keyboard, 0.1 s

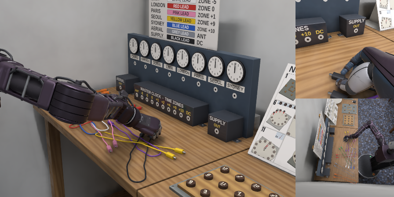R 15 478 1107, 11 77 62, 99 0 -17, 3, tips 13 29 103, 13 52 104, 5 36 61, -8 34 54, -18 33 49. Base. Camera 492, 0 31 95, 100 0 0

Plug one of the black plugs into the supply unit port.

> z13
